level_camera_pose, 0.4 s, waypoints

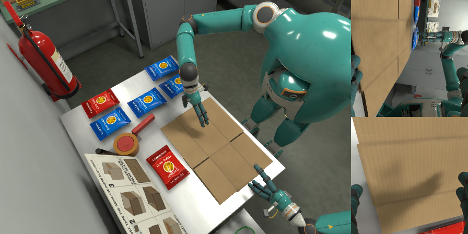R 46 909 563, 12 98 -19, 56 -22 -80, 126, tips 0 -75 145, 12 74 147, -12 74 147. L 265 902 268, -57 18 80, -11 -98 15, 126, tips 0 75 146, 12 -74 146, -12 -74 146. Base. Camera 987, -4 86 52, 100 4 0
R512727391512598481556478420126t500500500i500500500m500500500 L566725317443518580489402515126t500500500i500500500m500500500 B500500500

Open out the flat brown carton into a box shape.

R511740392508599488558486420126t500500501 L565727319444519580489402516126i500499500
